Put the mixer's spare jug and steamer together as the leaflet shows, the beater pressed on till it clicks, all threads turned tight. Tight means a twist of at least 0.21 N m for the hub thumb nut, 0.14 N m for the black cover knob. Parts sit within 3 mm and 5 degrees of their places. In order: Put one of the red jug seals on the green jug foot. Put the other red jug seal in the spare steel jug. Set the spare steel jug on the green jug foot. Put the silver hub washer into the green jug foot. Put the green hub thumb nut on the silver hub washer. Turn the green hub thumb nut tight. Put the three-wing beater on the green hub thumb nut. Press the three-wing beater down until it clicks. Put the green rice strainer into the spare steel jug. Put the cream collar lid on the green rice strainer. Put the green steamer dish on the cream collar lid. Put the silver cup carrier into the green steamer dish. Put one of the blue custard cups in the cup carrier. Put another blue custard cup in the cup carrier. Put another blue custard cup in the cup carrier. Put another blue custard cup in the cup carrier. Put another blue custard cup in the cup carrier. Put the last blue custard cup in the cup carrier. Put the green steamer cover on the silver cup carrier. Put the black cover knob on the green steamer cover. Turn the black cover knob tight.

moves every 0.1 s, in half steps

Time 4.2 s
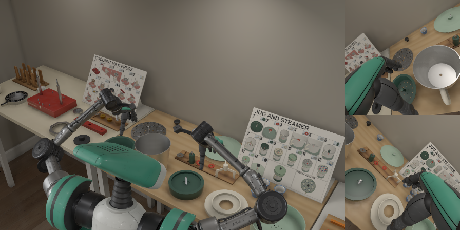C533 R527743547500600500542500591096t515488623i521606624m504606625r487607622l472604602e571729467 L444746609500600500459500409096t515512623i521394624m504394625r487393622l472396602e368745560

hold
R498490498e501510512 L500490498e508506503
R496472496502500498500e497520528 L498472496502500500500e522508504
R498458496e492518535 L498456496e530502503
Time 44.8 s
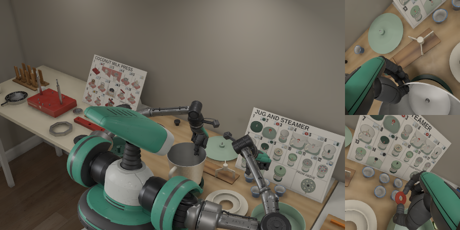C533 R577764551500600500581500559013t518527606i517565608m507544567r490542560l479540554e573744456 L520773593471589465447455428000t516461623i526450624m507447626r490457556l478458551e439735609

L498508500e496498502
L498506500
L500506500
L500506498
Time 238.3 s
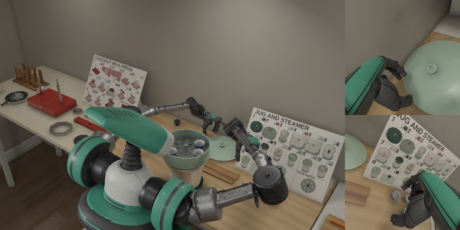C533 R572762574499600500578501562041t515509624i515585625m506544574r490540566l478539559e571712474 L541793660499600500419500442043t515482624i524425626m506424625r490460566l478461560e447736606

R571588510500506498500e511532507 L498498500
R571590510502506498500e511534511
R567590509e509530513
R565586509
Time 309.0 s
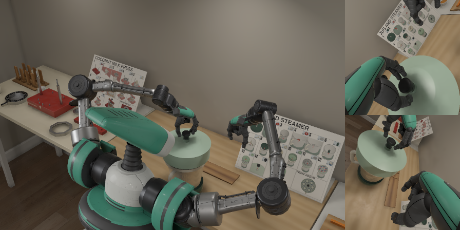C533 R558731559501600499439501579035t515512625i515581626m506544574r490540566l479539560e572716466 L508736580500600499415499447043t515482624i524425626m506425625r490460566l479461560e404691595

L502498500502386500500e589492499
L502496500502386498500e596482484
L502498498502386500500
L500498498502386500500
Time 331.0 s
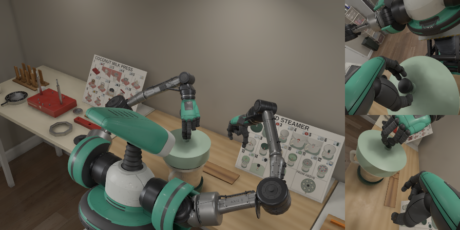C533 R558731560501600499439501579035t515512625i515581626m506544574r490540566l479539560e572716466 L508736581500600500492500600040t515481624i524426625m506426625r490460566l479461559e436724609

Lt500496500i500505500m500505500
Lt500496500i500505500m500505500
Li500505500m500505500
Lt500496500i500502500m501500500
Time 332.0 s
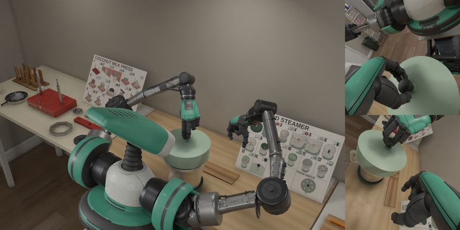C533 R558731560501600499439501579035t515512625i515581626m506544574r490540566l479539560e572716466 L508736581500600500492500600028t515475624i524433625m507432625r490460562l479460556e436724609

L498500496r500500497l501499498
hold
Lt501493498i500504499m500504499r500500499
Lt500499500i500499500m500499500r500500501l500501501
Lt500501500
Lt500501500i500498500m500498500r500500501l500500501
Lt500502500i500498500m500498500
Lt500502500i500497500m500497500
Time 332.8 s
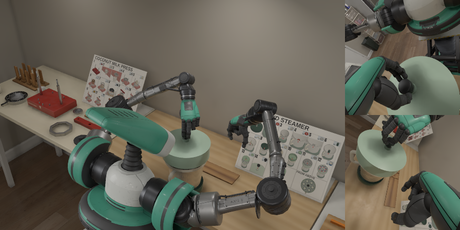C533 R558731560501600499439501579035t515512625i515581626m506544574r490540566l479539560e572716466 L508736580500600500492500600033t515478624i524431625m507430625r491460561l479460555e436724609

Lt500505500i500494500m500494500r500500502l500500502
L498500500t500503500l500501502
Lr499500503l500501503
Ll500500502
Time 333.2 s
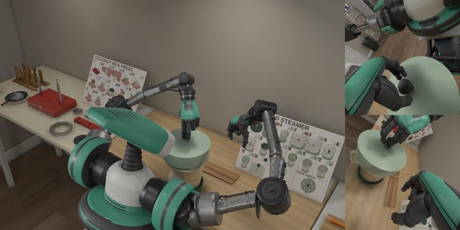C533 R558731560501600499439501579035t515512625i515581626m506544574r490540566l479539560e572716466 L507736580500600500492500600042t515482624i524425625m507425625r490460564l479461558e436725609

Lr500500502l500500502
Lr500500502
hold
hold
L500498502
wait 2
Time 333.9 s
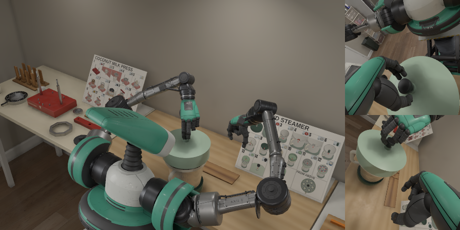C533 R558731560501600499439501579035t515512625i515581626m506544574r490540566l479539560e572716466 L507736581500600500492500600043t515482624i524425625m507424625r490460566l478461560e436725609

L500498500
Lt500495500i500505500m500505500
hold
L500500500t500495500i500505500m500505500
Lt500496500i500505500m500505500
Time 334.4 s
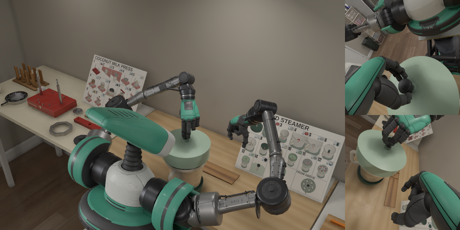C533 R558731560501600499439501579035t515512625i515581626m506544574r490540566l479539560e572716466 L508736581500600500492500600031t515477625i524431626m507430626r490460566l478461560e436724609

Lt500496500i500505500m500505500
Lt500500499i500501500m500501500
Lt500494499i499502499m499502499r500500499
Lt501488498i499504499m499505498r500500497l501500497
Lt501485496i499507498m500507497
Lr500500497
L500500498t501486496i499508498m500508497r500500497l501499498
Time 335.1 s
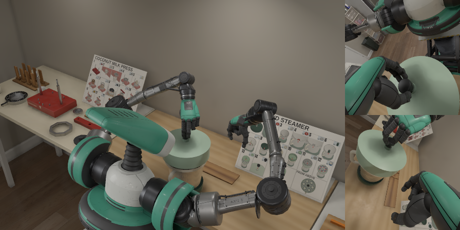C533 R558731560501600499439501579035t515512625i515581626m506544574r490540566l479539560e572716466 L508736581500600500492500600028t515475624i524433625m507432625r490460563l479461557e436724609

L500500496t501486497l501499498
Lm499507498r500500497l500500498
Ll500500498
Lt501492498i499503499m500503499r500500499l500500499
Lt500500499i500499500m501500500r500500501l500500501
Lt500501500m501499500
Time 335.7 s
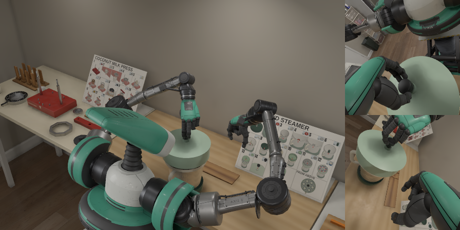C533 R558731560501600499439501579035t515512625i515581626m506544574r490540566l479539560e572716466 L508736580500600500492500600031t515477624i524432625m507431625r490460560l478460555e436724609

Lt500501500i500498500m500498500
Lt500501500i500498500m500498500r500500501
Lt500502500i500497500m500497500
Lt500505500i500495500m500495500r500500502l501500502
Lt500504500i500495500r500500503l500500502
Lt500502500r500499503
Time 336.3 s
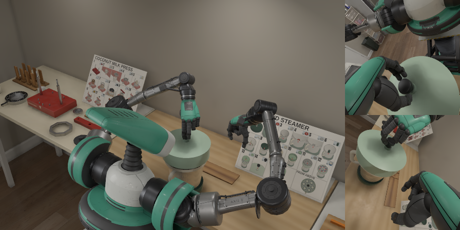C533 R558731560501600499439501579035t515512625i515581626m506544574r490540566l479539560e572716466 L508736580500600500492500600041t515481624i524426625m507426625r490460563l479460557e436725609

Lr500500502l500500502
Lr500500502
hold
Ll500500501
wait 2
Ll501501501
L498498500t500498500i500502500m500503500
Lt500496500i500505500m500505500
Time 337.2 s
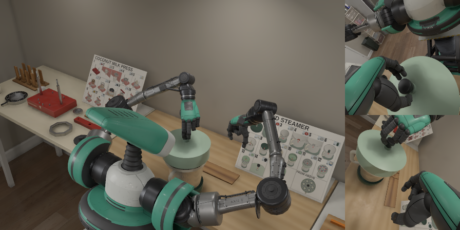C533 R558731560501600499439501579035t515512625i515581626m506544574r490540566l479539560e572716466 L508736580500600500492500600041t515481624i524425625m507426625r490460566l479461560e436725609

Lt500496500m500505500
Lt500496500i500504500m500505500
Lt500497500i500504500m500505500
Lt500497500i500504500m500502500
Lt500501500i500504500m500499500
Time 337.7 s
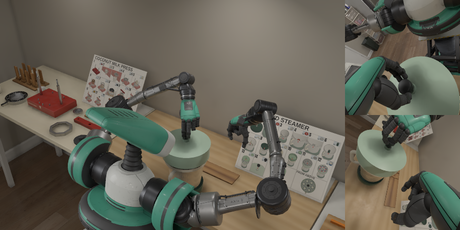C533 R558731560501600499439501579035t515512625i515581626m506544574r490540566l479539560e572716466 L508736580500600500492500600030t515477624i524433625m507431626r490460566l479461560e436724609

L500500502i500505500
Lt501493499i499502499m500505498l500500499
Lt501486497i499505498m499508497r500500497l500500497
Lt501491499i499503499m500505499l501500497
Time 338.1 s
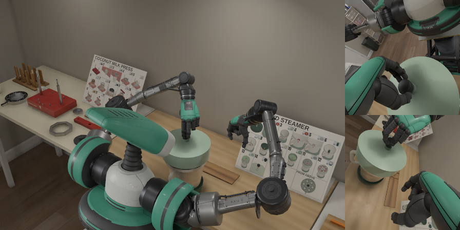C533 R558731560501600499439501579035t515512625i515581626m506544574r490540566l479539560e572716466 L507736581500600500492500600028t515476624i524434625m506432625r490460564l479461558e436725609

L500500498t501490498i499505499m500505499r500500497
L500500496t501488498i499506499m500507499r500500497l501499497
L501502494t501487497m500507498r500500497
L501502494t501486497r500500497l500500498
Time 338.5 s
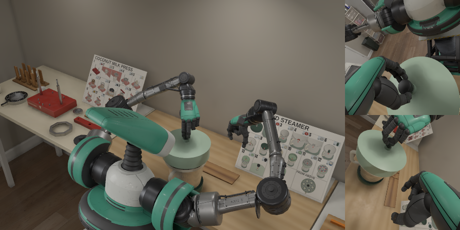C533 R558731560501600499439501579035t515512625i515581626m506544574r490540566l479539560e572716466 L508736580500600500492500600028t515477624i524435625m507433625r491460561l479460555e436724609

Lt501484496i499507498m499507497r500500497l500500498
Lt501481495m499508497l500500498
Lt502480495i499508498r499499498l500499498
Lm500508497
L502502496l500499499
L503502494t501480495r500499499l500499499
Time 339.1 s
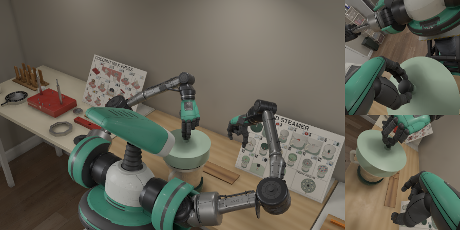C533 R558731560501600499439501579035t515512625i515581626m506544574r490540566l479539560e572716466 L508736580500600500492500600027t515476624i524435625m506434625r490460557l479459552e436725609

L503500494
L503500492
L503500492r500498499
hold
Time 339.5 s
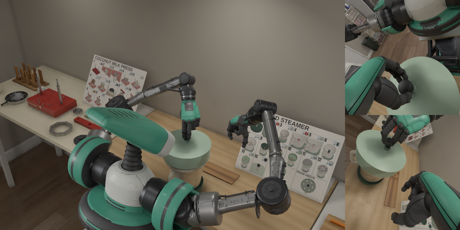C533 R558731560501600499439501579035t515512625i515581626m506544574r490540566l479539560e572716466 L508736579500600500492500600027t515476624i524435625m506434625r490457556l478459551e436724609

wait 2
L500500500
L498500504
L495500506
L495502508
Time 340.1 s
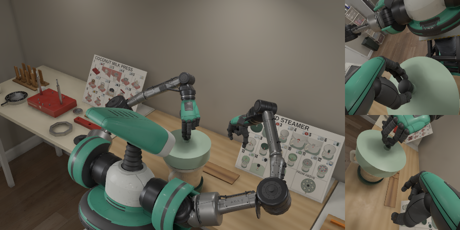C533 R558731559501600499439501579035t515512625i515581626m506544574r490540566l479539560e572716466 L508736580500600500492500600027t515476624i524435625m506433625r490457556l478459551e436725609

L497502508
L497500508
hold
hold
